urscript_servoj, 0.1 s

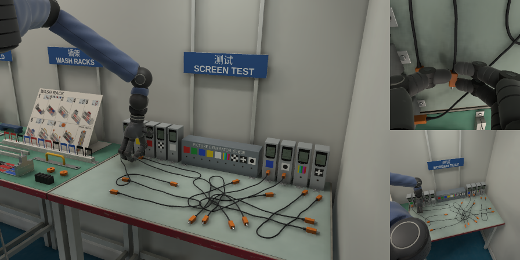R joints 98 -9 126 107 62 -2 33, 640 -473 23, 1 14 -99, -80 60 7, 4, tips 0 -17 158, 15 8 159, -15 11 160. Torso joints 768. Base. Camera -601 -590 543, 95 -12 -30, -12 -99 2
servoj([1.7109, -0.1649, 2.1998, 1.8601, 1.0864, -0.0373, 0.5768])
rq_move(248)
set_thumb([0.000, -0.017, 0.158])
set_index([0.015, 0.008, 0.159])
set_middle([-0.015, 0.011, 0.160])
set_torso([0.768])
set_base([0.000, 0.000, 0.0000])

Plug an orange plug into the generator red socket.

servoj([1.7616, -0.1512, 2.1817, 1.9262, 1.0837, -0.0379, 0.6933])
rq_move(255)
set_thumb([0.000, 0.002, 0.146])
set_index([0.015, -0.006, 0.151])
set_middle([-0.015, -0.005, 0.151])
